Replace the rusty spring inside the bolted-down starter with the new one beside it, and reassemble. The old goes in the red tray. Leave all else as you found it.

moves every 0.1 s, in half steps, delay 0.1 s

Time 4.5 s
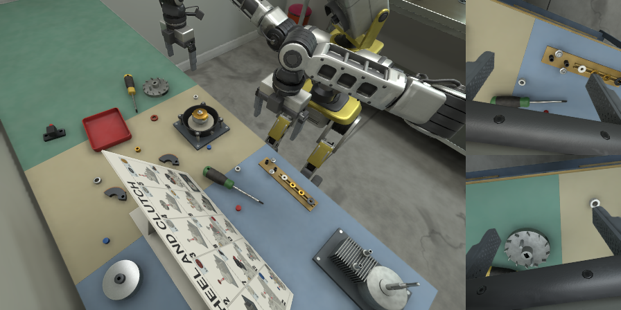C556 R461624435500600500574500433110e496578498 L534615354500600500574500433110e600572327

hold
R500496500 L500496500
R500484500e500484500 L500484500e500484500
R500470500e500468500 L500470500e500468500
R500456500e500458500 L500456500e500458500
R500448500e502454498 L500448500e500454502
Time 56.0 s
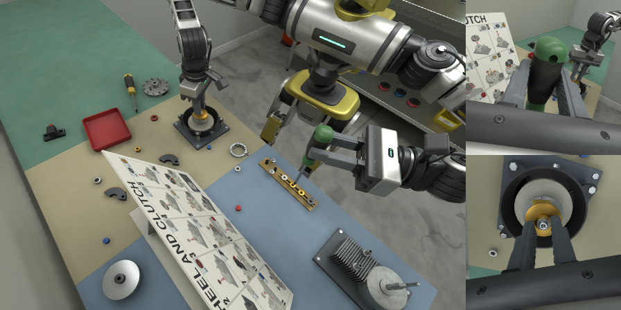C556 R480629379500600500447500415018e465562449 L538578312406506534534500594031e659587309

R500500500500612500500
R500500500498612500500
R500500500500612500500e502492500
R500500500500612500500
R500500500500612500500
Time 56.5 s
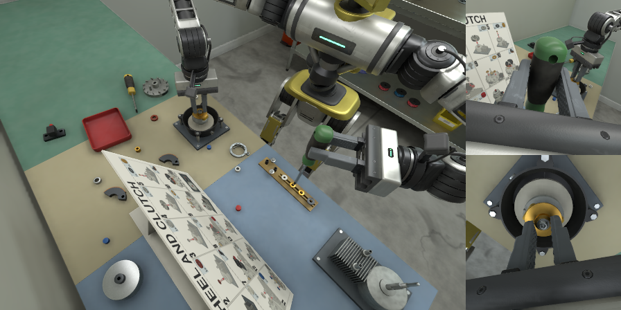C556 R480629379500600500400500502018e466560449 L538578312406506534534500594031e659587309

R500500500500612500500e504490496
R500500500500612500500
R500500500500612500500
R500500502500612500500
R500500500500614500500e504486498
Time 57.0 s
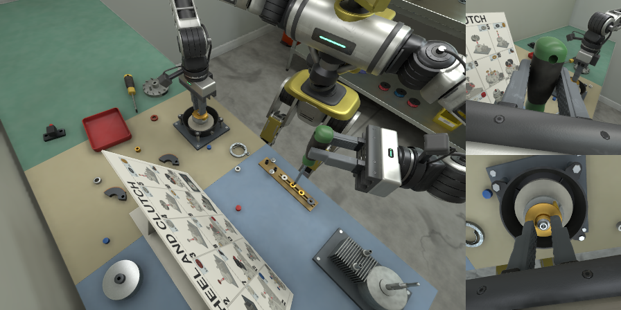C556 R480629379500600499459501591018e466558449 L538578312406506534534500594031e659587309

R500500500502612500500
R500500500500612500500
R500502500500612500500
R500502500500612500500e504488496
R500504500500612500500
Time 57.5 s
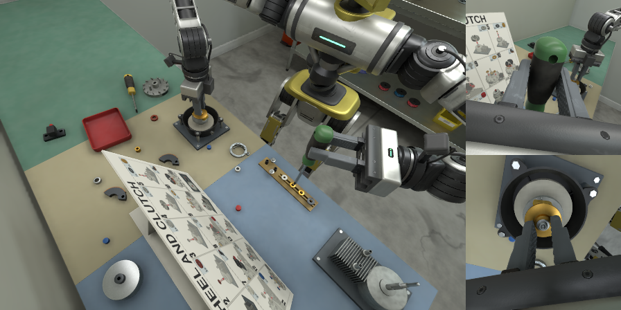C556 R480629379500600500548500588018e467555448 L538578312406506534534500594031e659587309

R500504500500604500500
R500502500500566500500
R500500500500526500500
hold
R500500500500500500482
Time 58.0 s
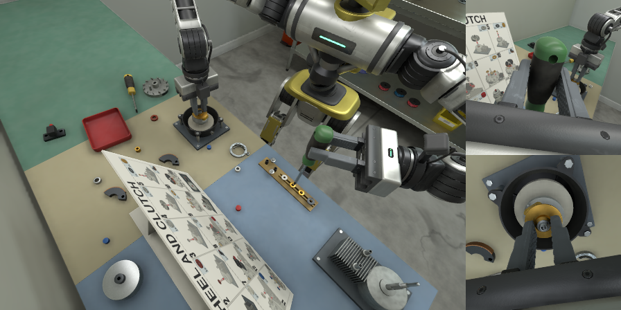C556 R480629379500600500585500553017e467554447 L538578312406506534534500594031e659587309

hold
hold
hold
R500500500500492500500
R500500500500454500500e502498500
R500500500500414500500
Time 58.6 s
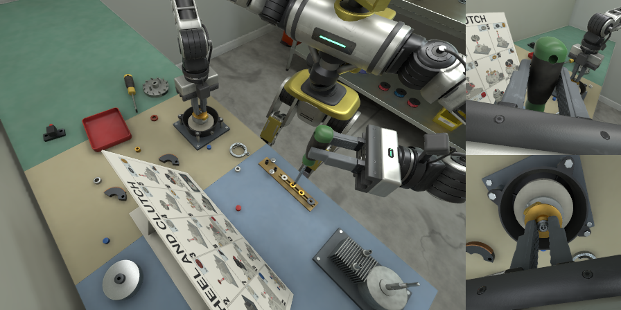C556 R480629379500600500581500558014e468554447 L538578312406506534534500594031e659587309

R500500500500392500500
R500500500500388500500
R500500500500388500500e496510502
R500500500500388500500
R500500500500388500500
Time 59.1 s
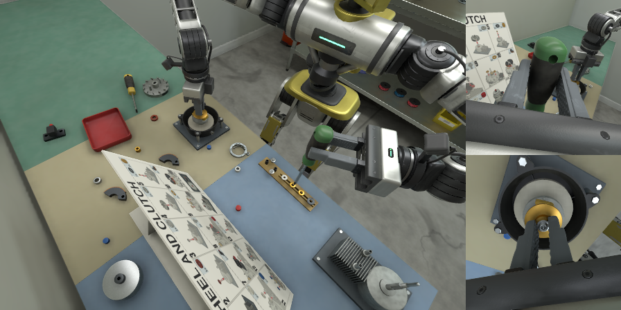C556 R480629379500600500497500600014e467557448 L538578312406506534534500594031e659587309

R500500500500388500500e498506500
R500500500500388500500
R500500500500388500500
R500500500500388500500
R500500500500388500500e498504504
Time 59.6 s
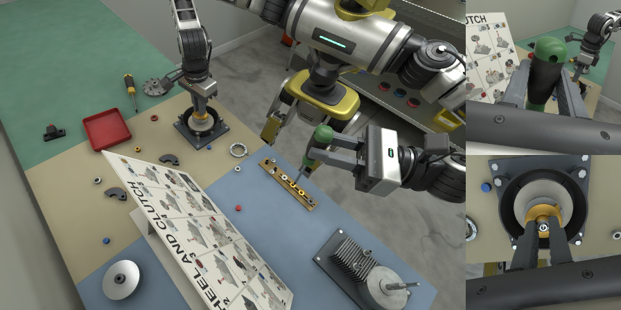C556 R480629379500600500413500549014e466560448 L538578312406506534534500594031e659587309

R500500500500388500500
R500498500500388500500
R500498500500388500500e498506502
R500498500500388500500
R500498500500388500500
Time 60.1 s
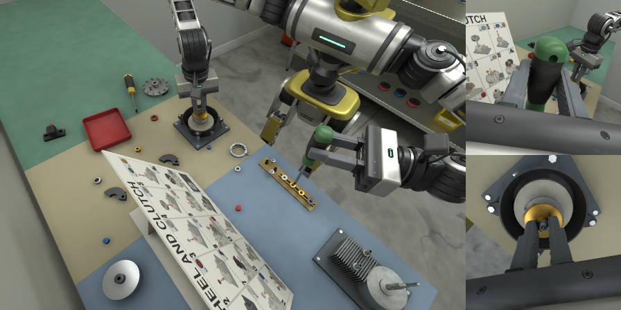C556 R480629379500600500418500443014e465561449 L538578312406506534534500594031e659587309

R500498500500388500500e498504504
R500498500500388500500
R500498500500388500500
R500498500500388500500e500504498
R500498500500388500500
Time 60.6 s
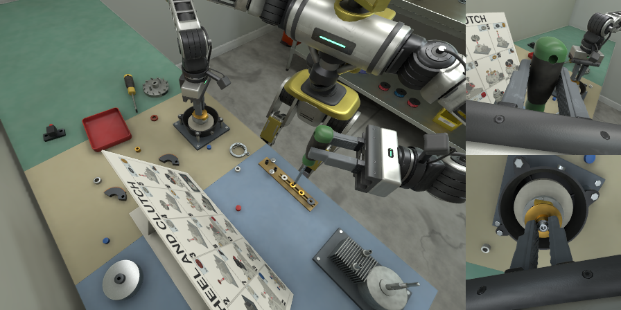C556 R480629379500600500507500400014e465563449 L538578312406506534534500594031e659587309

R500498500500388500500
R500498500500386500500e500502500
R500498500500386500500
R500498500500388500500
R500498500500388500500
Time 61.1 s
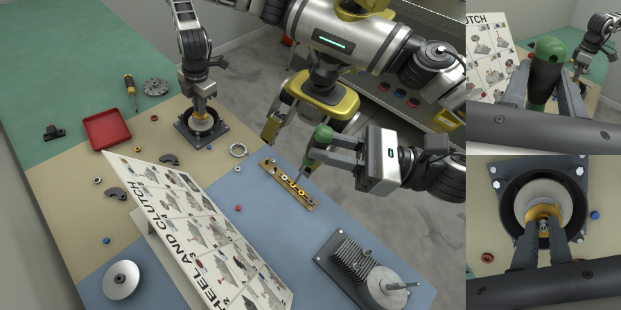C556 R480629379500600500584500446014e465565449 L538578312406506534534500594031e659587309

R500498500500396500500e500500500
R500498500500434500500
R500498500500474500500
hold
hold
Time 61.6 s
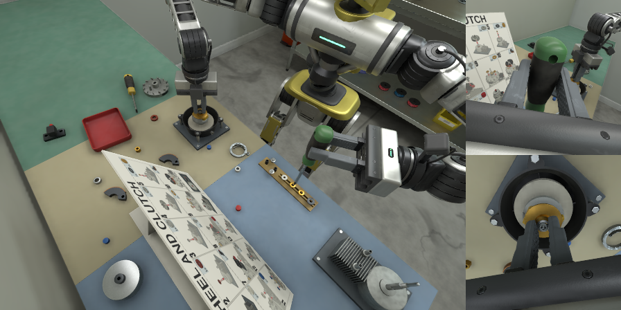C556 R480629379500600500600500503014e465565449 L538578312406506534534500594031e659587309

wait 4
R500496500
hold
hold
R500496500500500500510
R500496500500500500506
hold
hold
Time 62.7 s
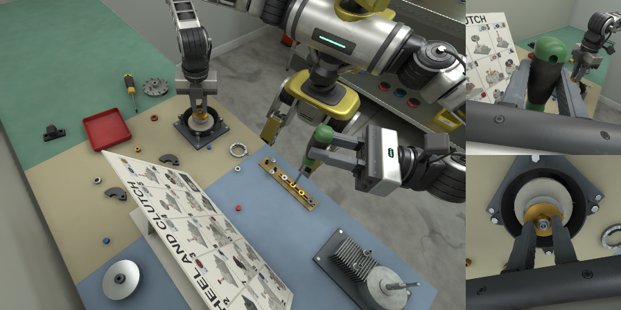C556 R480629379500600500600500503020e465565449 L538578312406506534534500594031e659587309

R500502502500526500500
R500500502500568500500
R500498500500600500500
R500498500500610500500e502490498
R500498500500612500500
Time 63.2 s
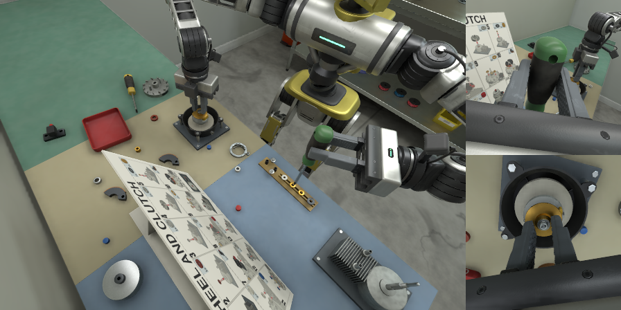C556 R480628379500600500583500444020e465564449 L538578312406506534534500594031e659587309

R500498500500612500500
R500500500500612500500e502494498
R500500500500612500500
R500500500500612500500
R500500500500612500500e502492498
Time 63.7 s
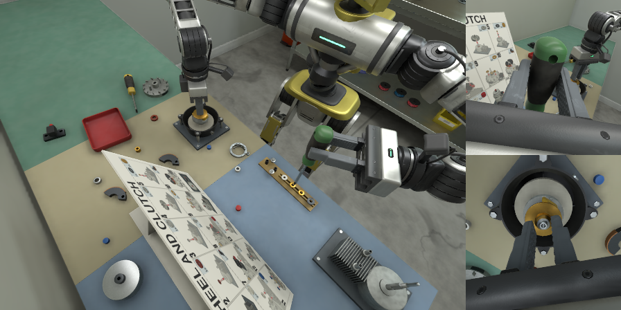C556 R480628379500600500485500401020e465563449 L538578312406506534534500594031e659587309

R500500500500612500500
R500500500500612500500
R500500500498612500500e502492502
R500500500498612500500
R500500500500612500500
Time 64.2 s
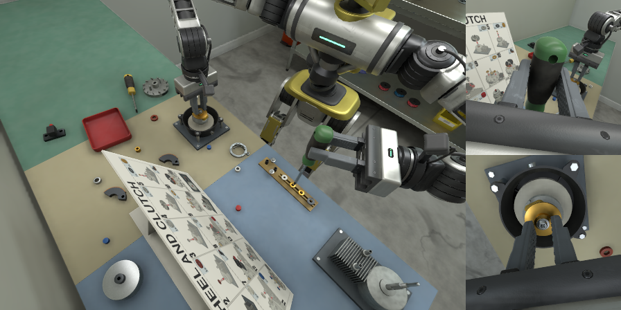C556 R480628379500600500412500453020e466561449 L538578312406506534534500594031e659587309

R500500500500612500500e502492500
R500500500500612500500
R500500500500612500500e504488498
R500500500500612500500
R500498500500612500500
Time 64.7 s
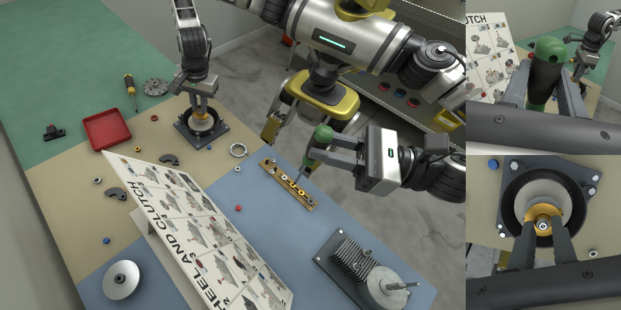C556 R480628379500600500414500551020e466558449 L538578312406506534534500594031e659587309

R500500500500612500500
R500500500500612500500e504488496
R500500500500612500500
R500500500500612500500
R500502500500612500500e504488498
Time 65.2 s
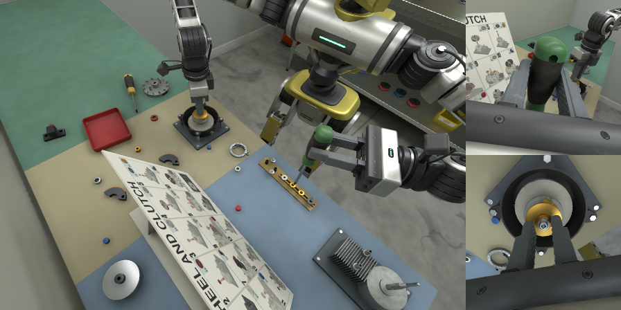C556 R480628379500600500499500600020e467556448 L538578312406506534534500594031e659587309

R500502500500612500500e500498500
R502502500500612500500
R500504500500612500500
R500504500500588500500
R500502500500544500500
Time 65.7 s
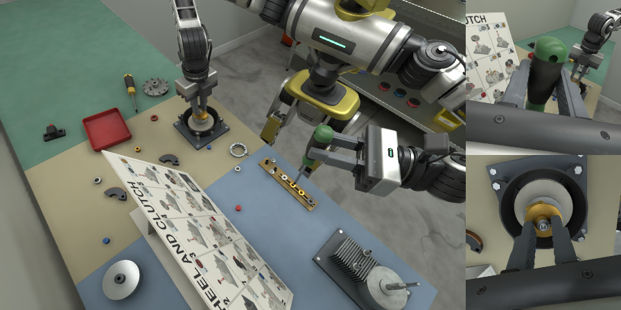C556 R480629379500600500582500558020e467556448 L538578312406506534534500594031e659587309

R500500500500512500500
hold
R500500500500500500496
hold
R500500500500500500496
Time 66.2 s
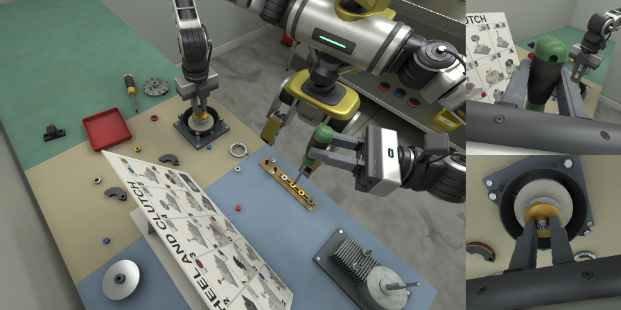C556 R480629379500600500585500553014e467556448 L538578312406506534534500594031e659587309

hold
R500500500500500500496
hold
R500500500500474500496
R500500500500432500500
R500500500500400500500
R500500500500390500500
